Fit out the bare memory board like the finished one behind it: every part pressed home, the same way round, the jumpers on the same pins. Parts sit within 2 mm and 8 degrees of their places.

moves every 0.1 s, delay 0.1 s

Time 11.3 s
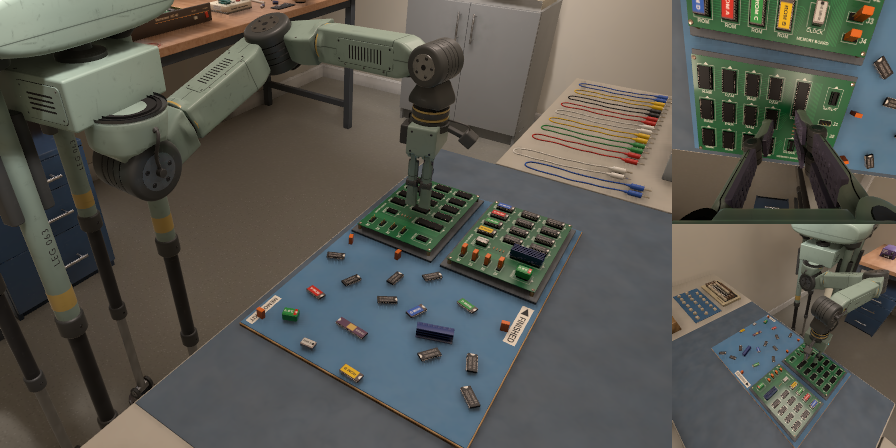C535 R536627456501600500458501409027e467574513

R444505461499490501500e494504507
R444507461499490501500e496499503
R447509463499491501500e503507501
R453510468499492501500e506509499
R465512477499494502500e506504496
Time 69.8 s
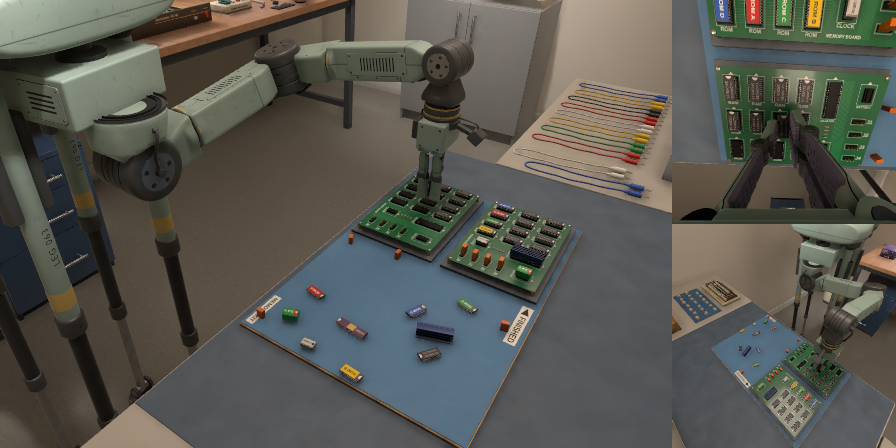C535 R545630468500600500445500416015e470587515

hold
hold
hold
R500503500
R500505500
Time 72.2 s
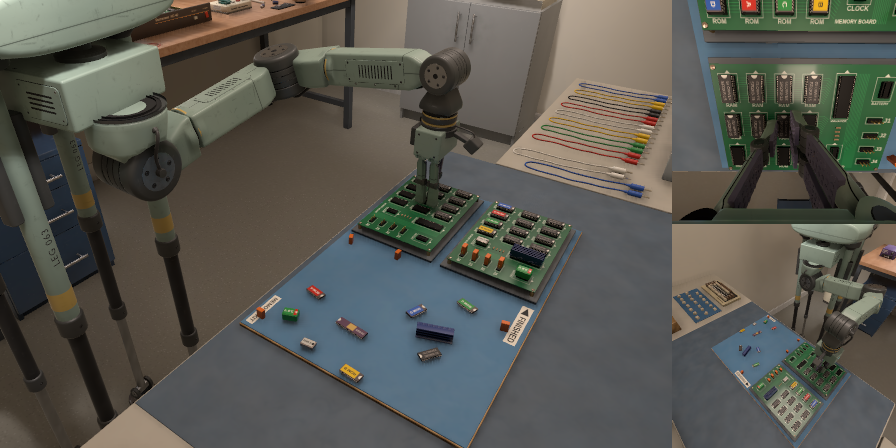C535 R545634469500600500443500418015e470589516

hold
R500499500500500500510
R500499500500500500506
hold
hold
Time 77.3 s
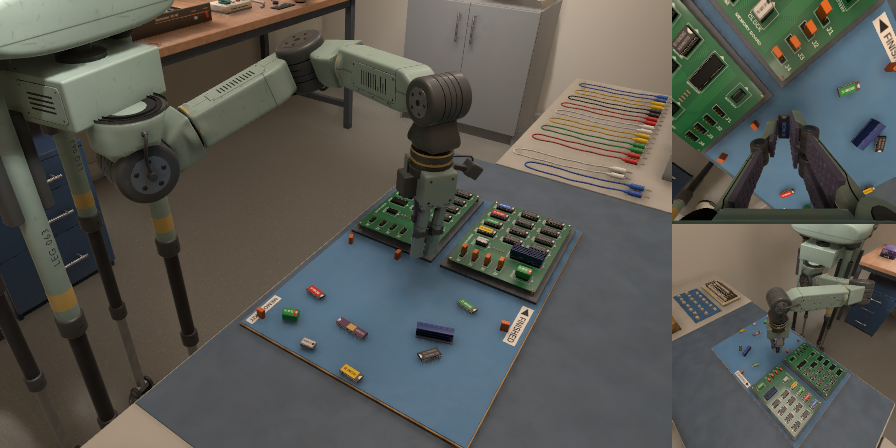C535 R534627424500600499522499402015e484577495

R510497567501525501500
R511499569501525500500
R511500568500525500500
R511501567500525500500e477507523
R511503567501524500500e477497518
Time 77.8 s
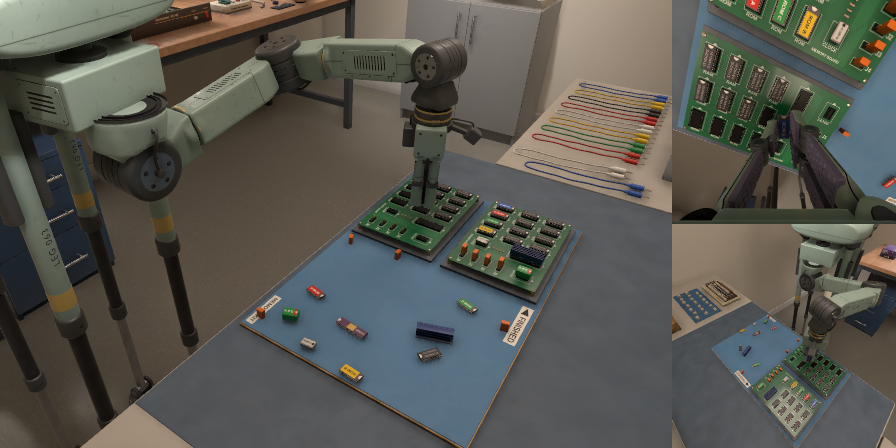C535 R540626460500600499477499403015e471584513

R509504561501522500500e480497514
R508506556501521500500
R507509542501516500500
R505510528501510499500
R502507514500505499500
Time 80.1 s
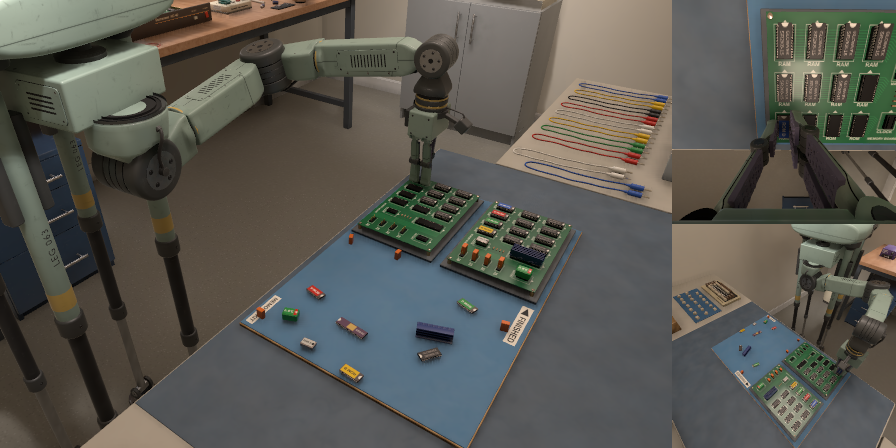C535 R545634490500600500443500418015e462588522

hold
hold
R500506500
R500500500
R500499500
hold
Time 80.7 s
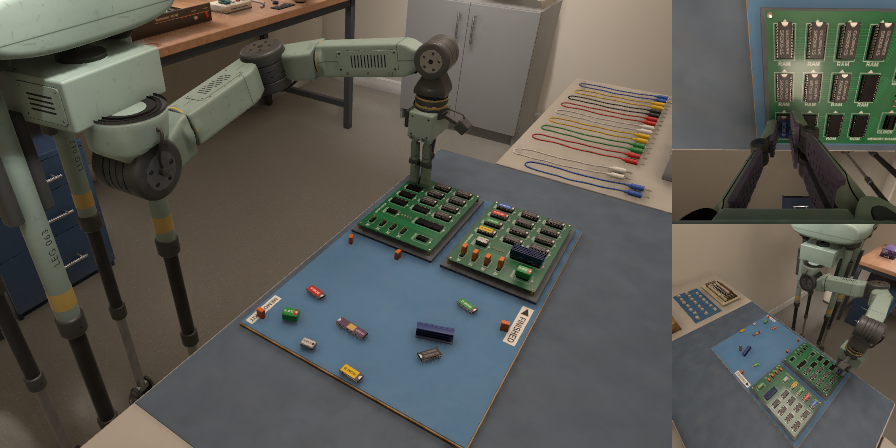C535 R545634490500600500443500418015e462588522

hold
R500499500500500500510
R500499500500500500506
hold
hold
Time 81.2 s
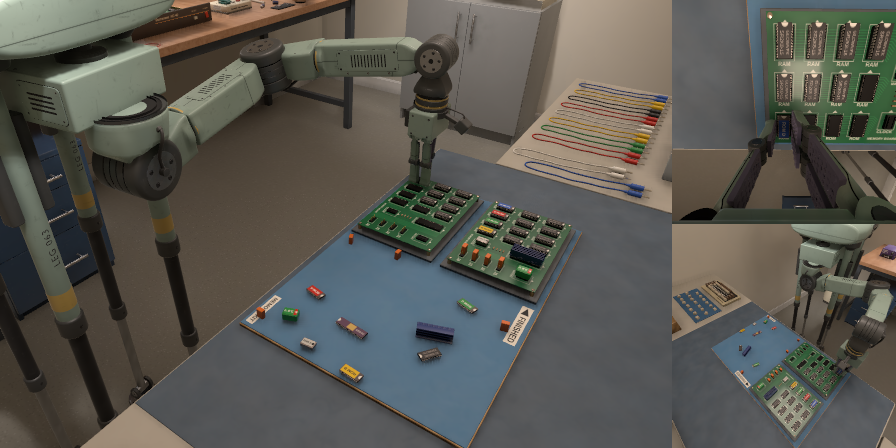C535 R545634490500600500443500418021e462588522

R500494500
R500485500
R496480494500501500506
R490483484
R482489471500502500500
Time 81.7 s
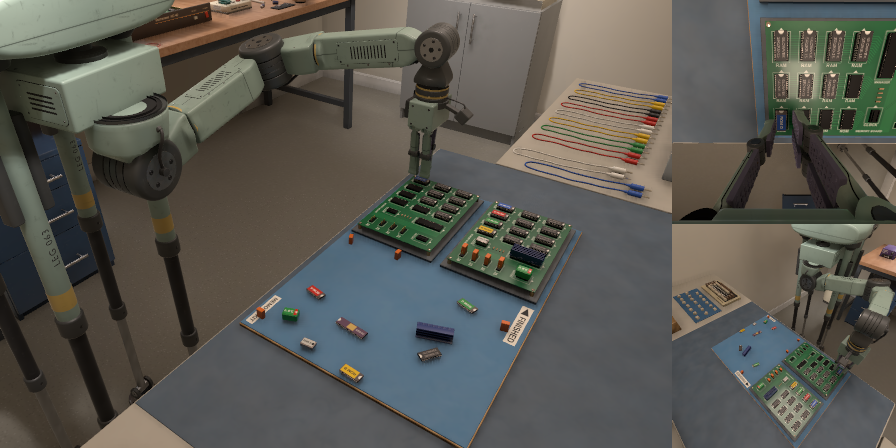C535 R543628488500600500442500418022e462585521

R474493460500503500500
R470495453500503500500
R467497449500504500500
R466499448499504501500
R466501447499504501500
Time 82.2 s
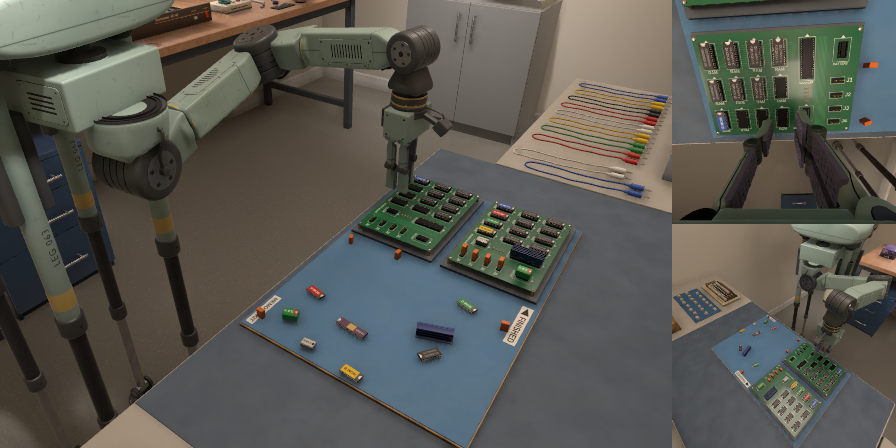C535 R529624466501600501438501422027e460582521

R466502446499504501500
R466504446500504500500
R466505446499504501500
R466505446499504501500
R466506447499504501500
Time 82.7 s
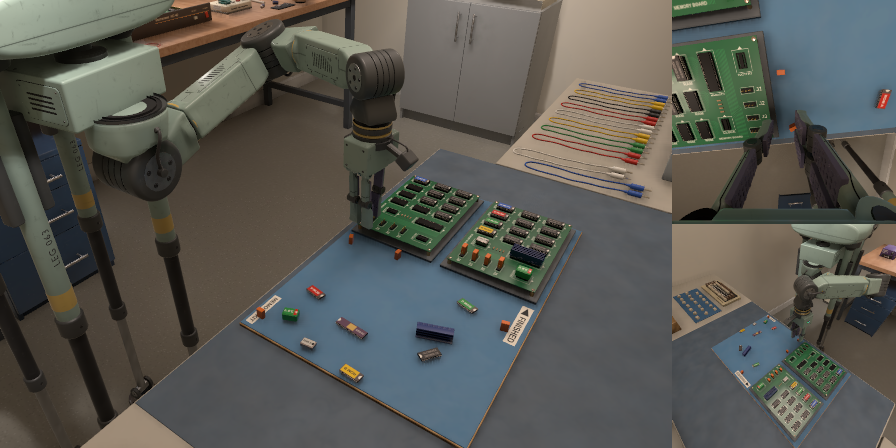C535 R511626438500600501432501426027e465578516

R466508446499504500500
R468509449499503500500
R471510454499503501500
R476511462499503501500e525505474
R482513472e524516480
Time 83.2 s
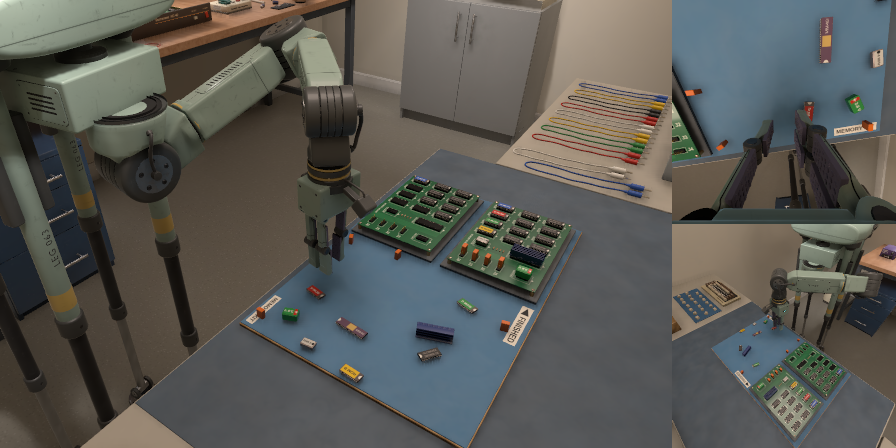C535 R494631412500600500428500431027e476573502

R489511483500501500500e518518487
hold
R499501498
hold
hold
R500507500
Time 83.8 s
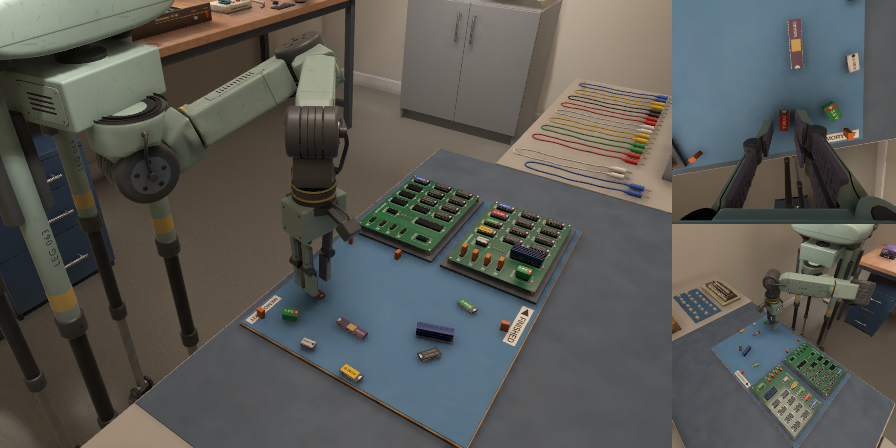C535 R490634406500600500427501432027e484578496

R500514500
R500514500
R501508500
R500503500
R500501500
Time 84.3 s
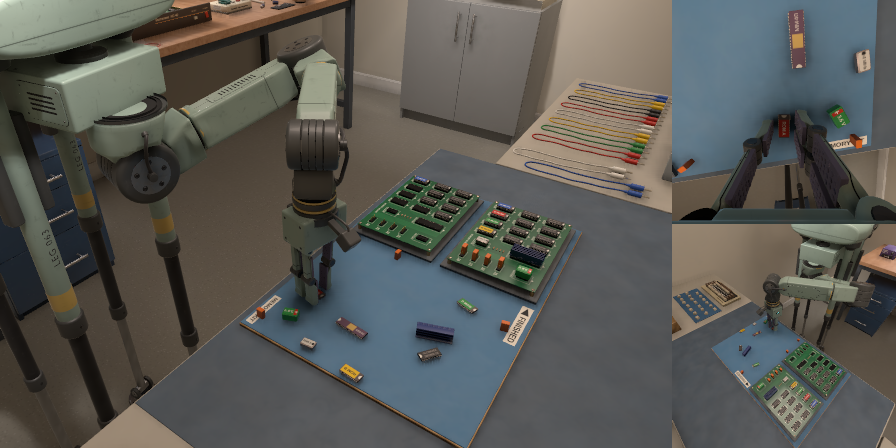C535 R490639406500600500427500432027e484580496

hold
hold
R500500500500500500473
hold
hold
hold
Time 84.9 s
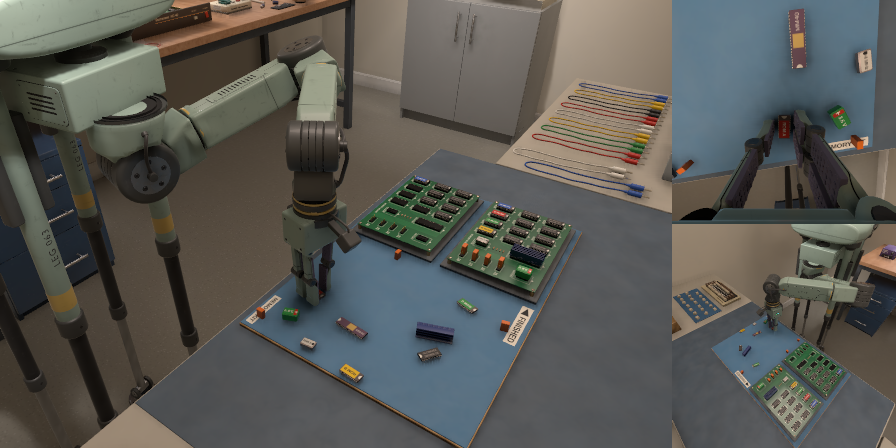C535 R490639406500600500427500432021e484580496

hold
hold
hold
hold
hold
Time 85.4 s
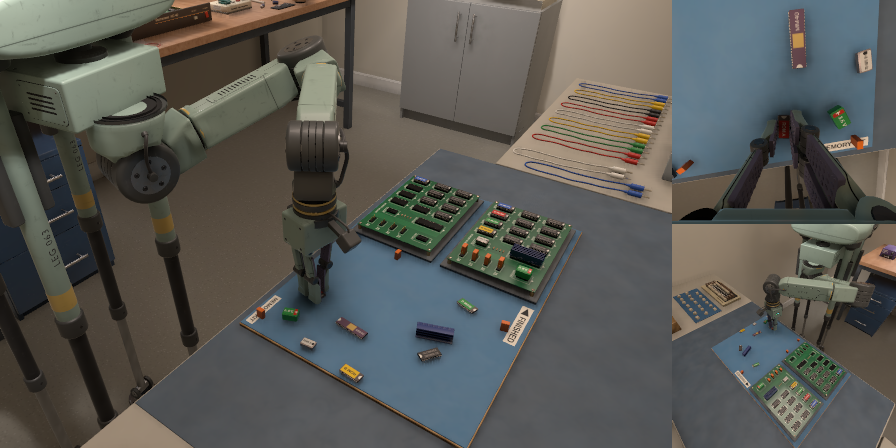C535 R490639406500600500427500432015e484580496

hold
R500489500
R501479502
R507478512500499500500
R515483523500498500500
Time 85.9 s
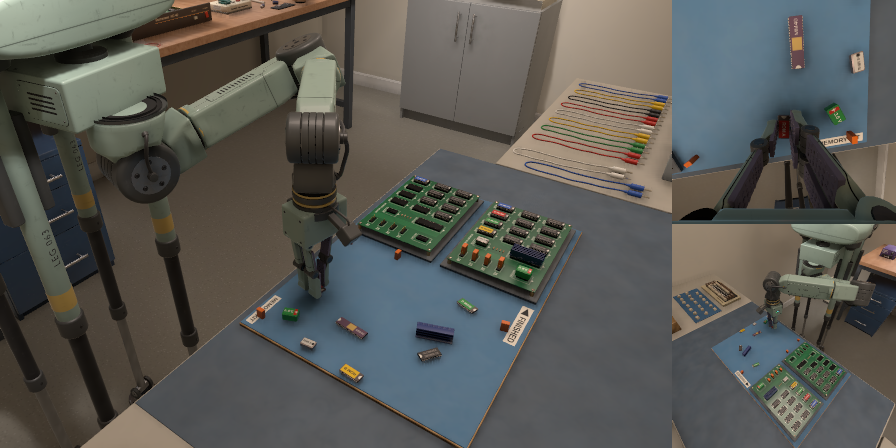C535 R490635406500600500427500432015e483578496

R524487537500497500500
R530490546500496500500
R533492553500496500500
R534494555500496500500
R535496555501496500500
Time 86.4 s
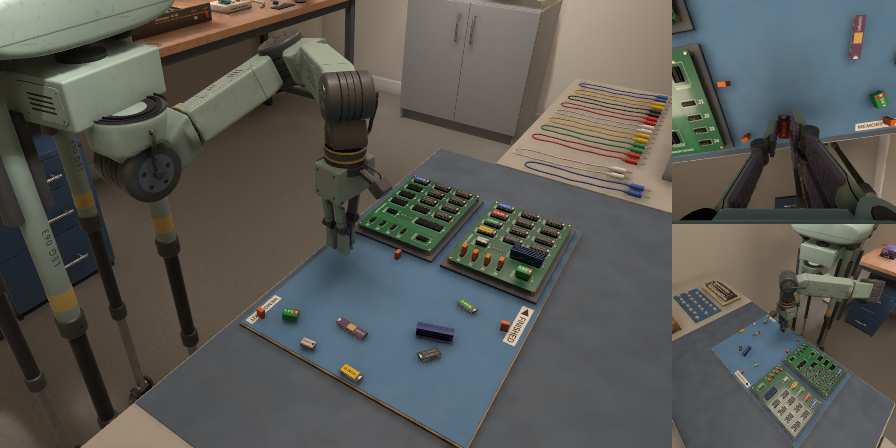C535 R503628426500600499431499428015e473581510

R536497556501495500500
R536498555501496500500e479494514
R536499555501496499500e480490511
R537501557501496499500
R535503555501496499500
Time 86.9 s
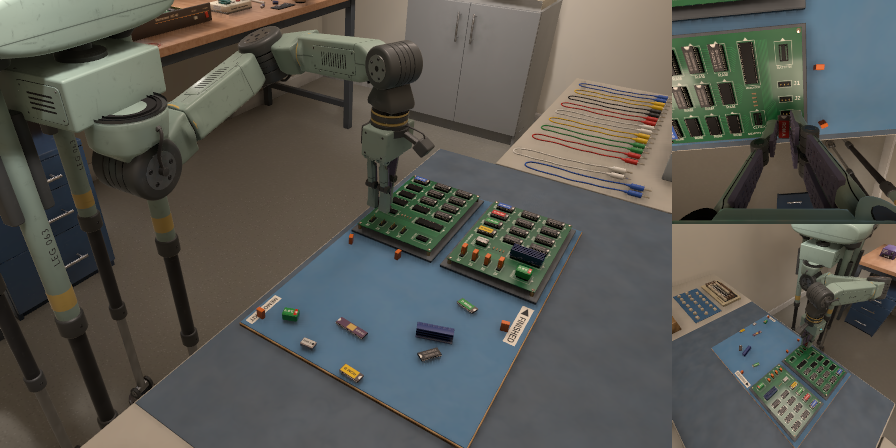C535 R522626455499600499437499423015e461581520

R533505552501496499500
R529507545501496499500
R523509534
R515510522501498499500
R508507511
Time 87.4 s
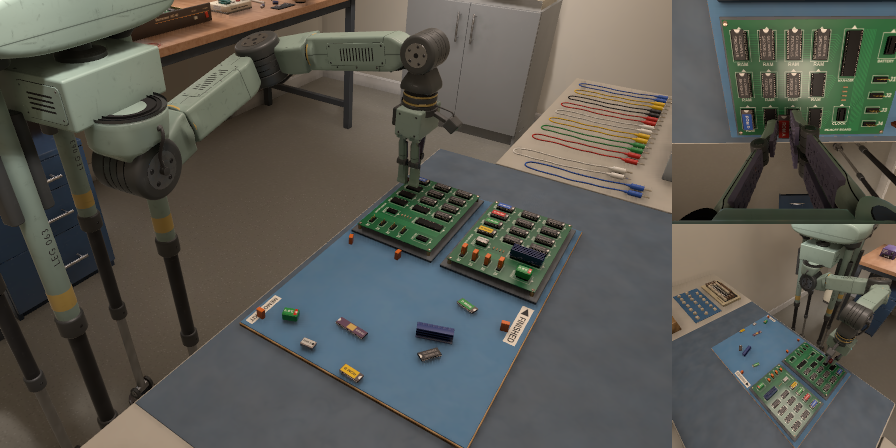C535 R538629480499600500442499419015e460585522

R503503503
R501500499500500500500
hold
hold
R500503500
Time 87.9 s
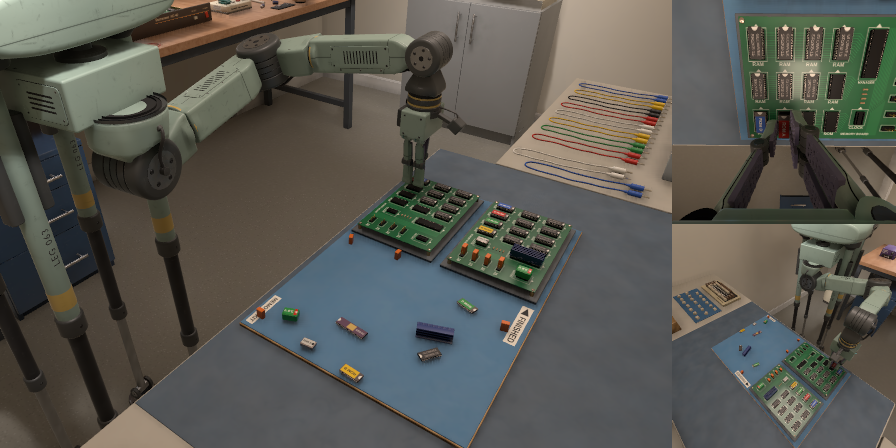C535 R540631483500600500443500418015e460586522

R500506499
R500507499
R500505500
R500504500
R500504500
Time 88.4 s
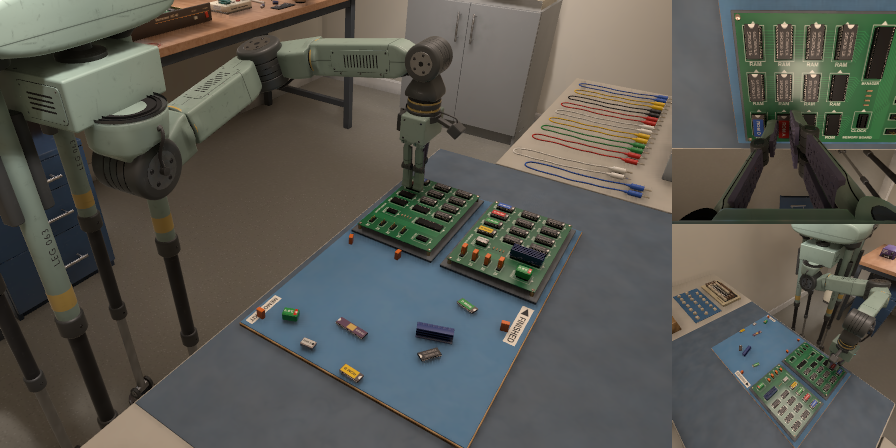C535 R540633483500600500443500418015e460587523

hold
hold
R500505500
R500508500
R500511500
R500514500
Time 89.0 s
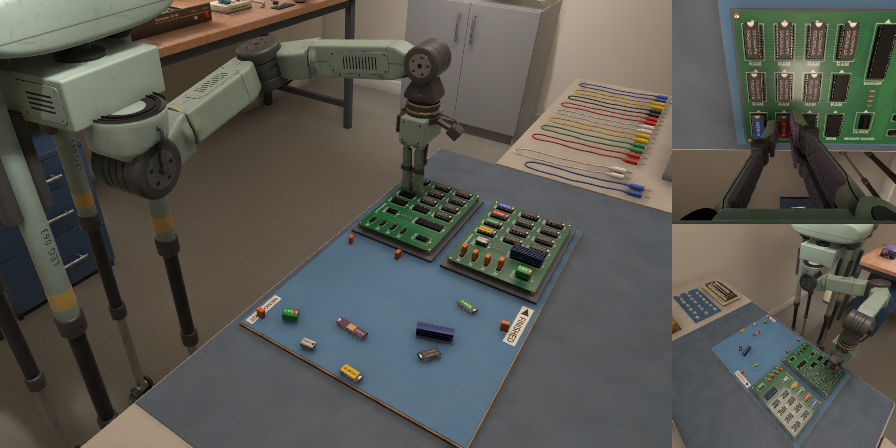C535 R540634483501600500443501418015e460587523

hold
hold
R500506500
R500500500
R500499500
hold
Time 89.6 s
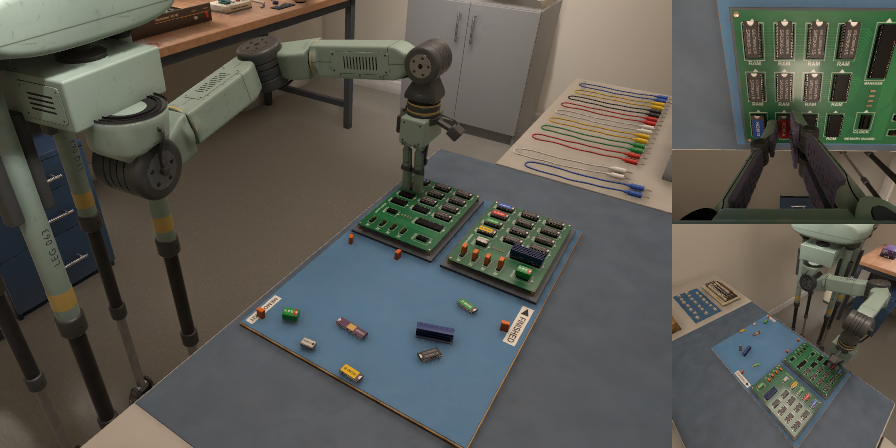C535 R540634483500600500443500418015e460587523

hold
R500499500500500500510
R500499500500500500506
hold
hold
R500495500
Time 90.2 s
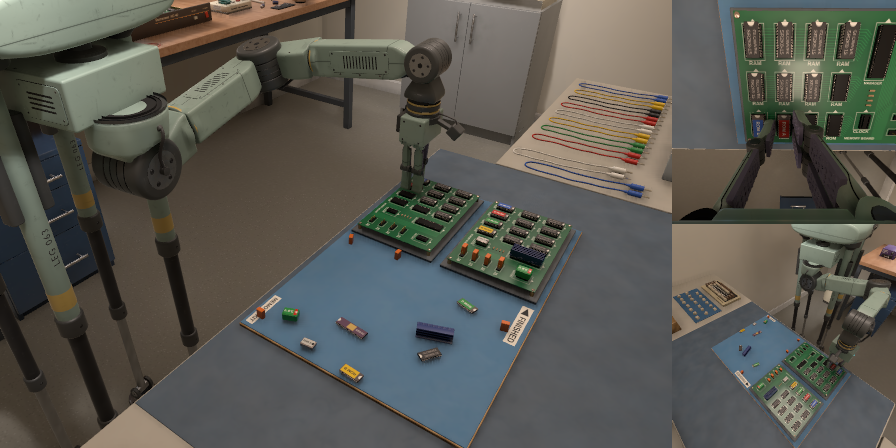C535 R540634483500600500443501418021e460587523

R500485500
R501480493500501500506
R503483481500502500500
R505489467500503500500
R506493454500505500500
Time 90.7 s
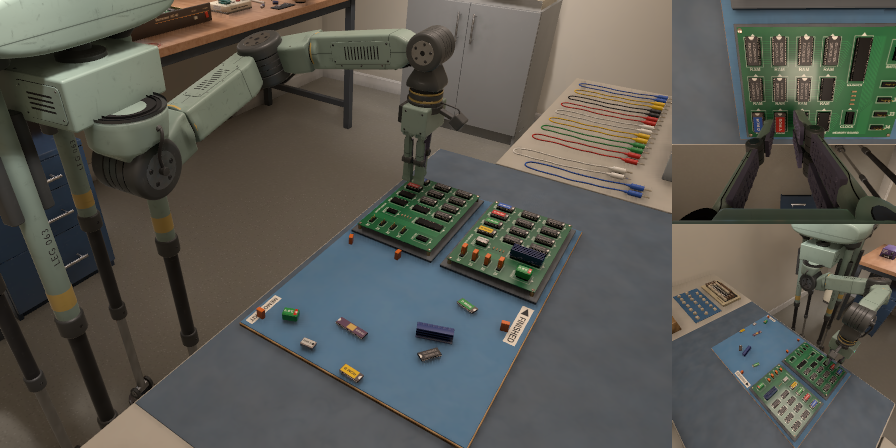C535 R540627480500600500442500419026e462584521

R507497444500506500500
R507500440500506500500
R508501440500506500500
R508502440499506500500
R508503440499506500500
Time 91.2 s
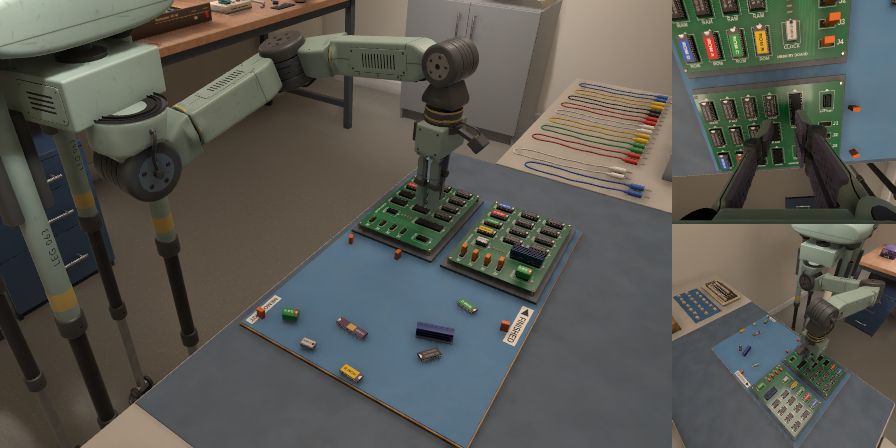C535 R544625451500600501434501425027e475581508

R508505439500506500500
R508505439500507500500
R508505440500506500500
R507506443499506499500
R506511446499506499500
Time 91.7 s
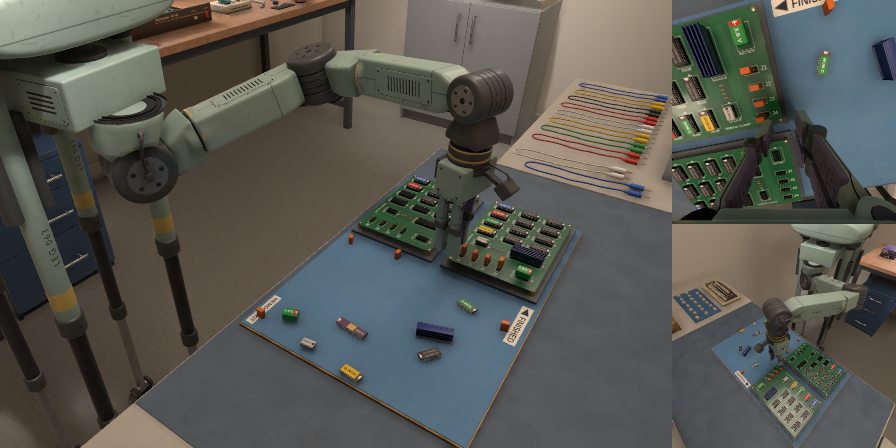C535 R548627420499600501426500433027e490581487

R505515457499504500500
R505515468500503500500
R503511481500502499500
hold
hold
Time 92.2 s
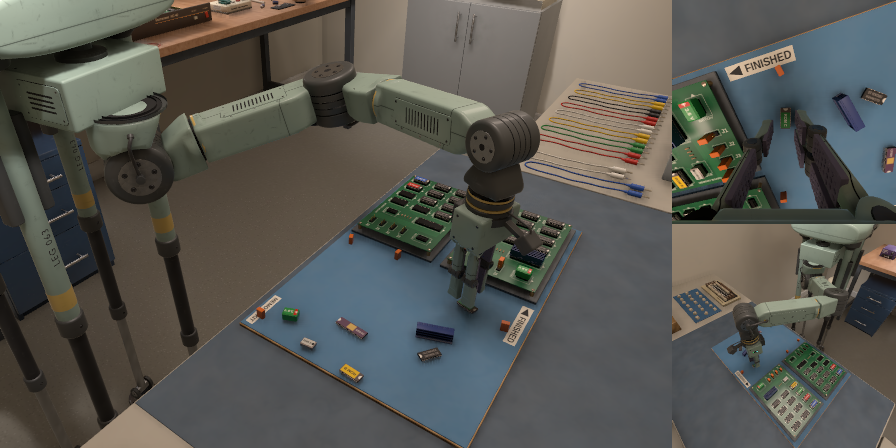C535 R550634399500600501421500439027e497584470

hold
hold
R501507500
R501514500
R500514500
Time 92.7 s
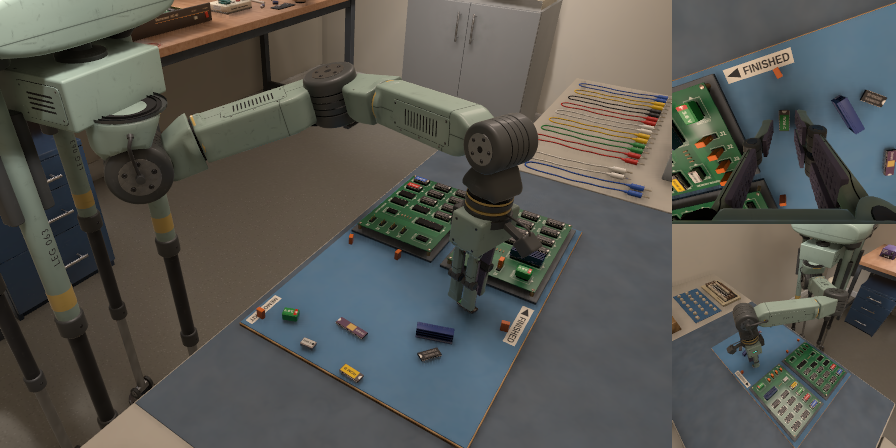C535 R550635399500600500421500439027e497585471

R500509500
hold
hold
hold
R500500500500500500473
hold
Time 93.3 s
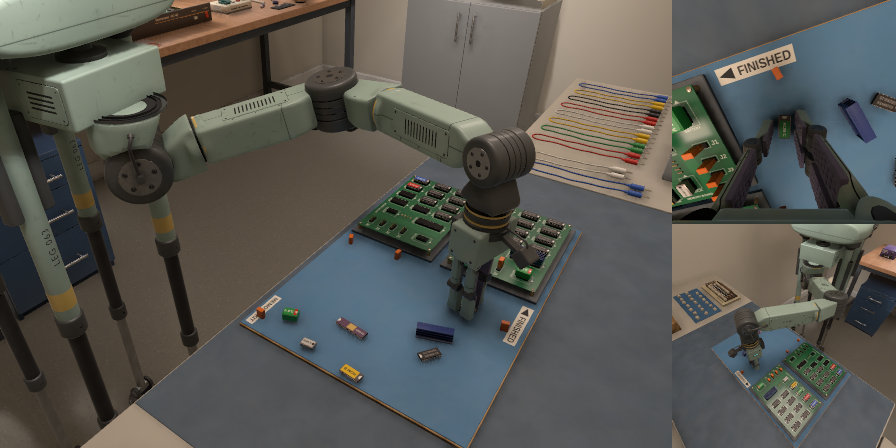C535 R550639398500600500421500439027e498587471

hold
hold
hold
hold
hold
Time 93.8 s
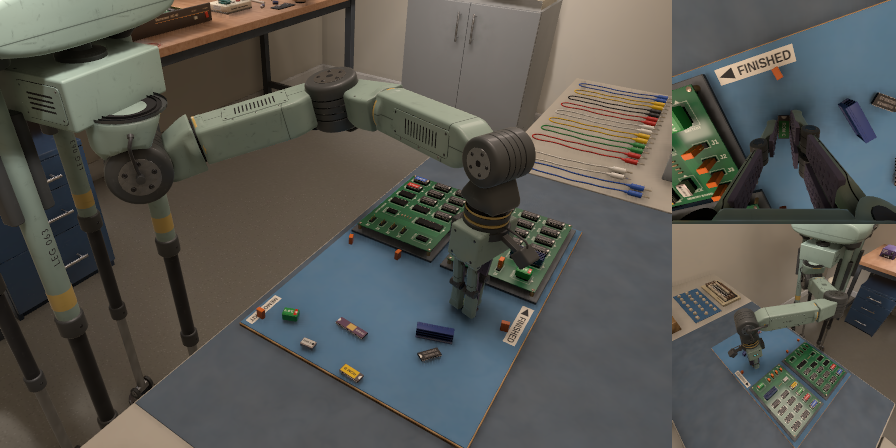C535 R550639398500600500421500439015e498587471

hold
hold
hold
R500489500
R499479502
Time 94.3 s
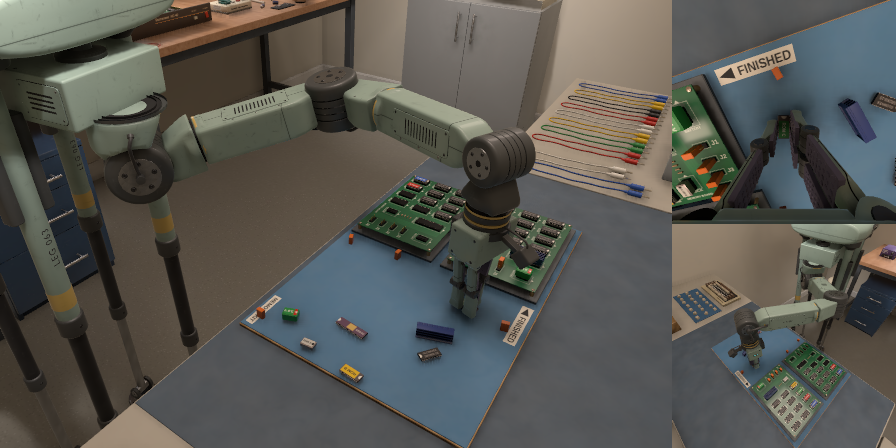C535 R550639398500600500421500439015e498587471

R497477513500499500500
R494483528500497500500
R492485544500495500500
R489485556500494501500e480496545
R487491562500493501500
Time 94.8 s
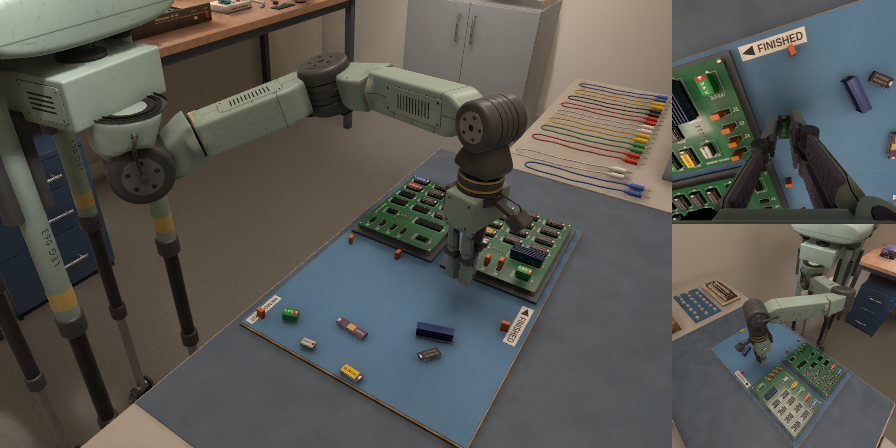C535 R548629409501600500424501436015e493581480

R487498565500493501500
R487500567500492501500
R487499566500492501500
R487500566501493501500
R487502565501493501500
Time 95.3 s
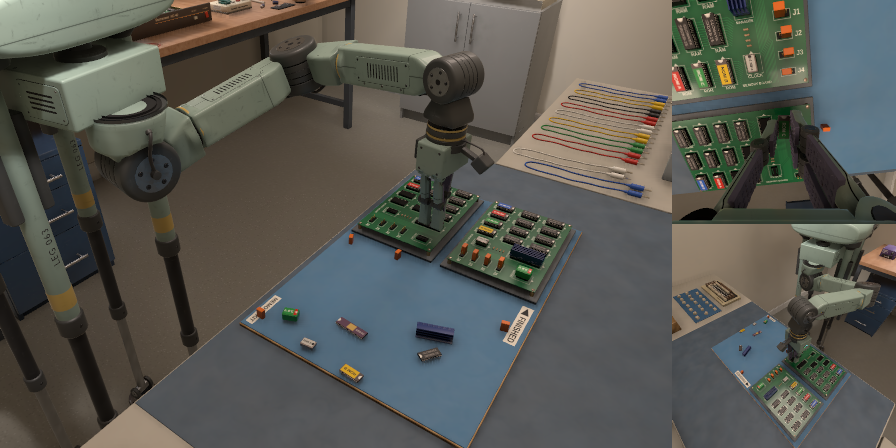C535 R542627443501600499433500426015e478582506

R488504561500493500500
R489505553500494500500
R492508540501496501500
R494509527501497501500
R497507513
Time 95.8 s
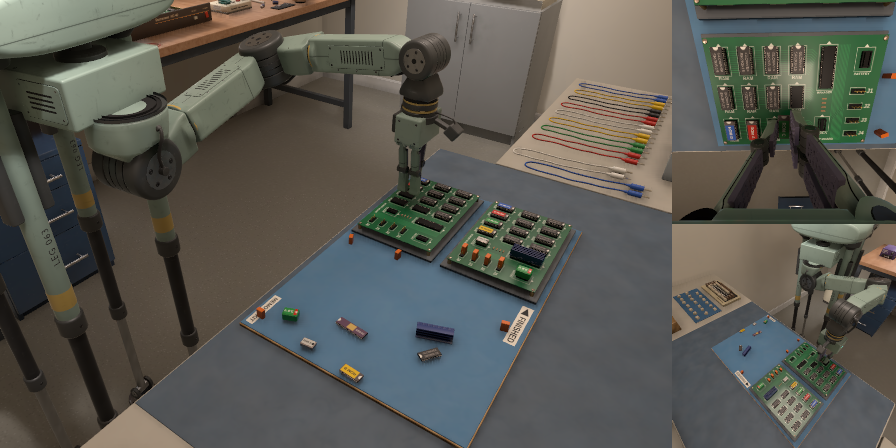C535 R536629473500600500441500419015e461584521

R499503505
hold
hold
R500502500
R500505500
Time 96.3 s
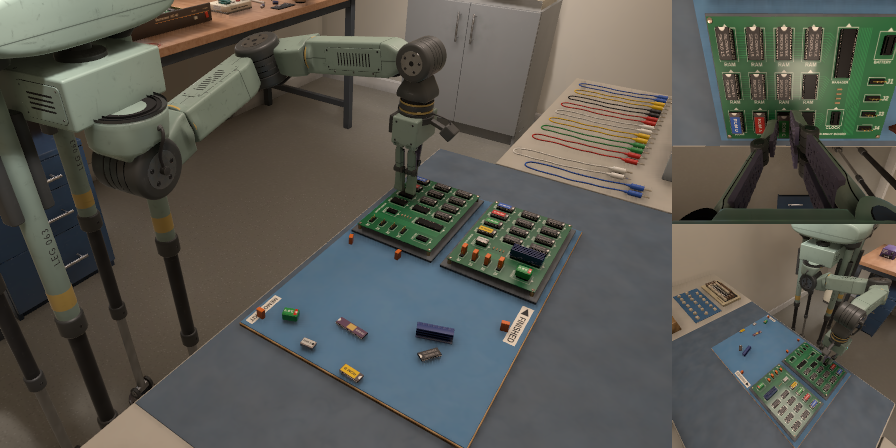C535 R535631476500600500442500418015e459585523

R501506500
R501506500
R500505500
R500504500
hold
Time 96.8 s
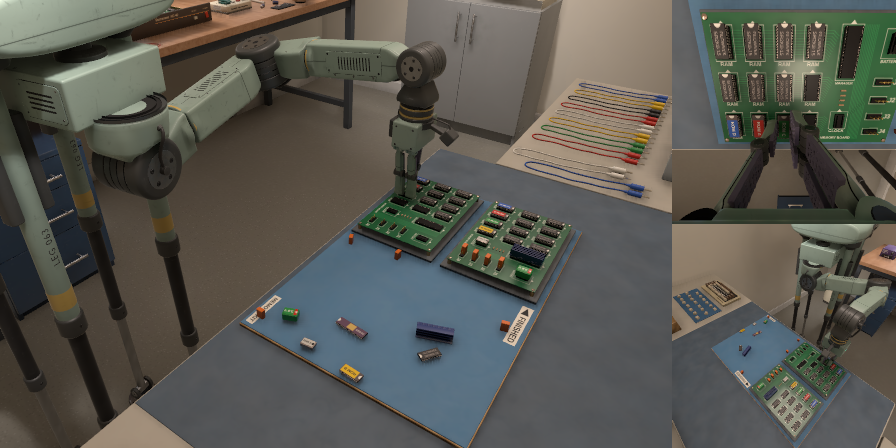C535 R535633476500600500442500418015e459586523

hold
R500505500
R500508500
R500511500
R500513500
R501513500
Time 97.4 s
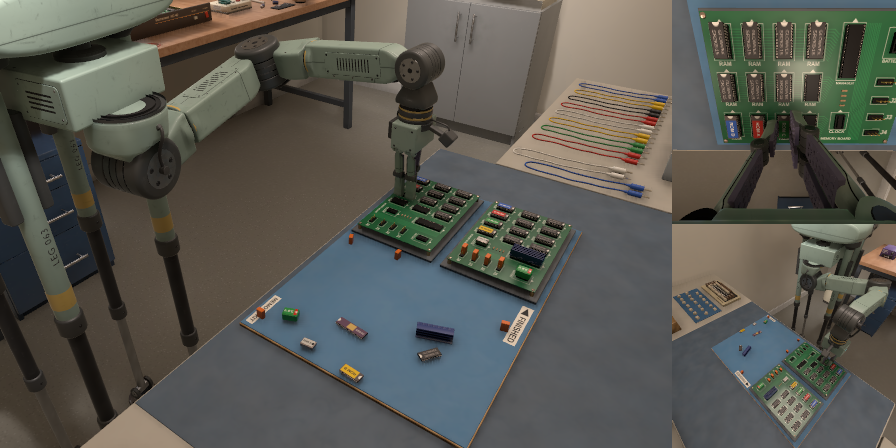C535 R535634476500600500442500418015e459587523

hold
hold
R500506500
R500500500
R500499500
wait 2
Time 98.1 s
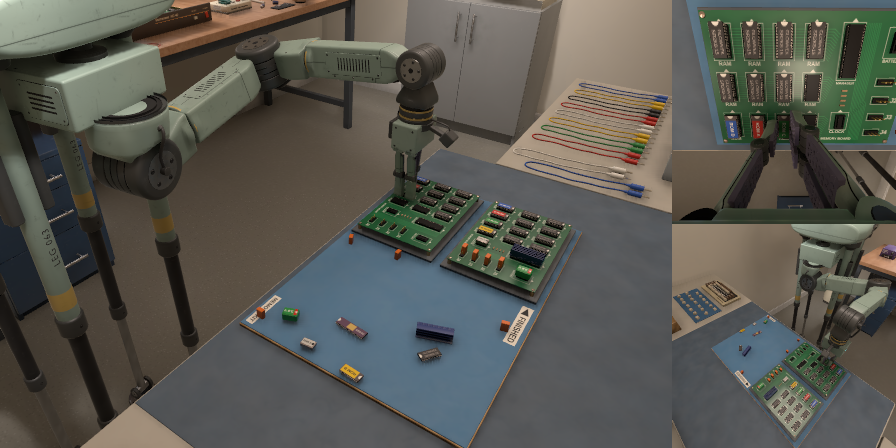C535 R535634476500600500443500418015e459587523

R500498500500500500510
R500498500500500500506
R500499500
hold
R500495500
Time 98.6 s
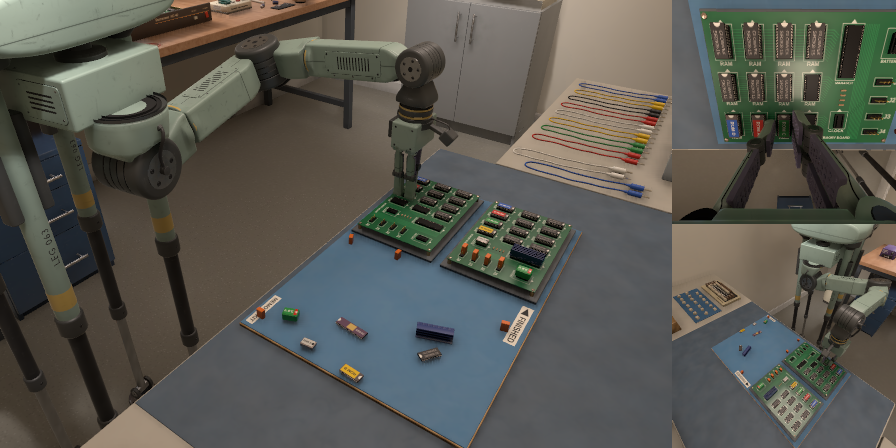C535 R535633476500600500443500418021e459586523

R500485500
R498480493500500500506
R495482481
R491487466500501500500
R487492453
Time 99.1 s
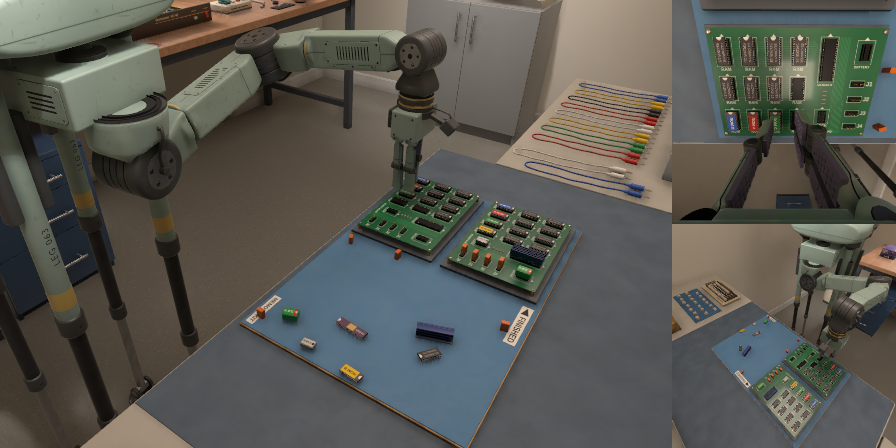C535 R534626471500600500442500418027e460583521

R485495445500501500500
R484497441500501500500
R483499439
R482500438500501500500
R483501439499502500500
